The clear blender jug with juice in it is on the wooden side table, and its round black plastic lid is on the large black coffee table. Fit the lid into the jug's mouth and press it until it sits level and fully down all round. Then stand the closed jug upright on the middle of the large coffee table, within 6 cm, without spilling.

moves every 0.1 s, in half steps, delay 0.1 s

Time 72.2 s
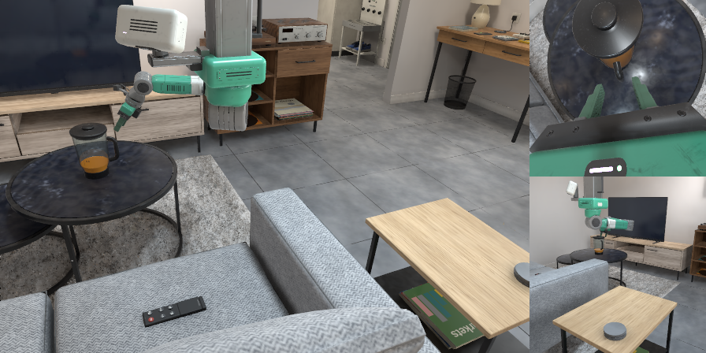C530 R352667634446584503506500600050e470623641

hold
hold
hold
hold
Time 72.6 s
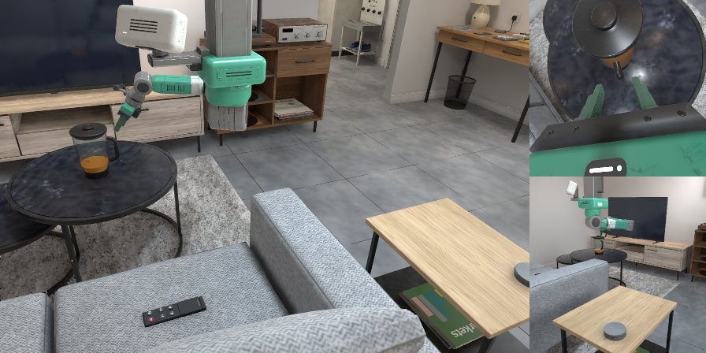C530 R352667634446584503506500600050e470623641

hold
hold
hold
hold
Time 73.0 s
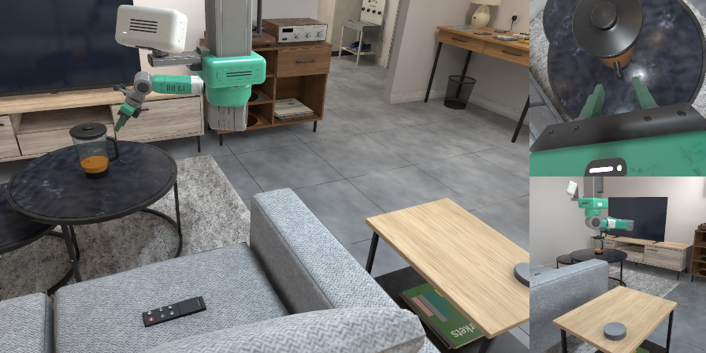C530 R352667634446584503506500600050e470623641

hold
hold
hold
hold
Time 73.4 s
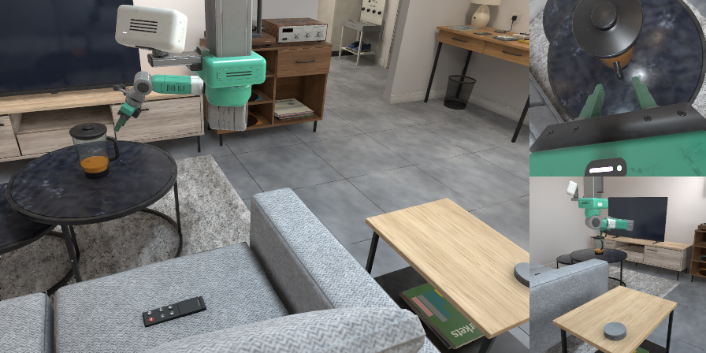C530 R352667634446584503506500600050e470623641

done
